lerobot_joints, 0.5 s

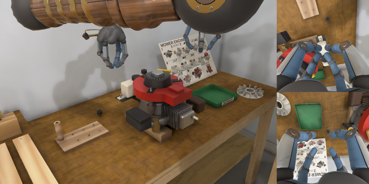R joints 53 103 -104 105 99 -72 0, 677 -298 1046, 1 0 -100, 66 75 1, 65, tips 0 -42 178, 42 0 179, 0 42 179, -42 0 179. L joints 32 85 -91 85 84 -88 -88, 770 135 1014, 1 0 -100, 78 63 1, 20, tips 0 21 176, 18 0 175, 0 -18 175, -17 0 175. Torso joints 377. Base. Camera -173 508 1373, 79 -41 -45, -48 -88 -4
{"right_j1.pos": 53.1, "right_j2.pos": 103.2, "right_j3.pos": -104.5, "right_j4.pos": 104.7, "right_j5.pos": 99.0, "right_j6.pos": -72.5, "right_j7.pos": 0.0, "right_grip.pos": 33, "right_thumb_x.pos": 0.0, "right_thumb_y.pos": -42.0, "right_thumb_z.pos": 178.4, "right_index_x.pos": 41.8, "right_index_y.pos": -0.2, "right_index_z.pos": 178.7, "right_middle_x.pos": 0.0, "right_middle_y.pos": 42.3, "right_middle_z.pos": 178.7, "right_ring_x.pos": -41.9, "right_ring_y.pos": 0.2, "right_ring_z.pos": 179.0, "left_j1.pos": 31.9, "left_j2.pos": 84.8, "left_j3.pos": -90.9, "left_j4.pos": 84.9, "left_j5.pos": 84.2, "left_j6.pos": -88.2, "left_j7.pos": -87.8, "left_grip.pos": 10, "left_thumb_x.pos": 0.0, "left_thumb_y.pos": 21.3, "left_thumb_z.pos": 176.2, "left_index_x.pos": 18.0, "left_index_y.pos": 0.4, "left_index_z.pos": 174.9, "left_middle_x.pos": 0.3, "left_middle_y.pos": -18.3, "left_middle_z.pos": 174.9, "left_ring_x.pos": -17.5, "left_ring_y.pos": 0.3, "left_ring_z.pos": 174.7, "t1.pos": 376.9, "forward.pos": 0.0, "left.pos": 0.0, "turn_left.pos": 0.0}

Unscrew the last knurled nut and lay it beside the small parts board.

{"right_j1.pos": 53.4, "right_j2.pos": 103.6, "right_j3.pos": -103.9, "right_j4.pos": 104.8, "right_j5.pos": 99.8, "right_j6.pos": -73.4, "right_j7.pos": -1.6, "right_grip.pos": 33, "right_thumb_x.pos": 0.0, "right_thumb_y.pos": -42.1, "right_thumb_z.pos": 178.4, "right_index_x.pos": 42.0, "right_index_y.pos": -0.2, "right_index_z.pos": 178.7, "right_middle_x.pos": 0.0, "right_middle_y.pos": 41.9, "right_middle_z.pos": 178.8, "right_ring_x.pos": -42.1, "right_ring_y.pos": 0.2, "right_ring_z.pos": 179.0, "left_j1.pos": 26.5, "left_j2.pos": 87.1, "left_j3.pos": -90.9, "left_j4.pos": 89.0, "left_j5.pos": 86.9, "left_j6.pos": -88.9, "left_j7.pos": -130.7, "left_grip.pos": 18, "left_thumb_x.pos": 0.0, "left_thumb_y.pos": 27.2, "left_thumb_z.pos": 179.2, "left_index_x.pos": 27.1, "left_index_y.pos": 0.3, "left_index_z.pos": 179.1, "left_middle_x.pos": 0.3, "left_middle_y.pos": -27.2, "left_middle_z.pos": 179.1, "left_ring_x.pos": -26.9, "left_ring_y.pos": 0.1, "left_ring_z.pos": 179.1, "t1.pos": 376.5, "forward.pos": 0.2, "left.pos": -0.1, "turn_left.pos": 0.0}
